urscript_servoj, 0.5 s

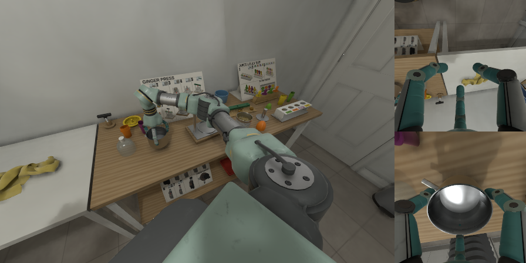R joints 76 36 -73 71 -142 115 -30, 598 -279 81, 0 0 -100, -91 -42 0, 103, tips 0 -61 148, 51 29 147, -52 29 147. L joints 144 43 -145 134 -112 63 164, 440 250 231, 37 3 -93, -16 99 -3, 56, tips 0 36 147, 31 -18 146, -31 -18 147. Torso joints 404. Base. Head -46 43. Camera 85 -60 594, 50 -53 -69, -72 -69 0
servoj([1.3188, 0.6259, -1.2759, 1.2465, -2.4775, 2.0110, -0.5224]) # right
rq_move(70) # right
set_thumb([0.000, -0.061, 0.148]) # right
set_index([0.051, 0.029, 0.147]) # right
set_middle([-0.052, 0.029, 0.147]) # right
servoj([2.5167, 0.7475, -2.5310, 2.3432, -1.9480, 1.0925, 2.8577]) # left
rq_move(155) # left
set_thumb([0.000, 0.036, 0.147]) # left
set_index([0.031, -0.018, 0.146]) # left
set_middle([-0.031, -0.018, 0.147]) # left
set_torso([0.404])
set_base([0.000, 0.000, 0.0000])
set_head([-0.8051, 0.7527])

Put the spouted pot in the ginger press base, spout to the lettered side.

servoj([1.4980, 0.5989, -1.2901, 1.4150, -2.4800, 2.2536, -0.4502]) # right
rq_move(97) # right
set_thumb([0.000, -0.037, 0.147]) # right
set_index([0.017, 0.010, 0.142]) # right
set_middle([-0.017, 0.010, 0.142]) # right
servoj([2.5084, 0.7475, -2.5331, 2.3464, -1.9615, 1.0895, 2.8692]) # left
set_index([0.031, -0.018, 0.147]) # left
set_middle([-0.032, -0.018, 0.147]) # left
set_torso([0.407])
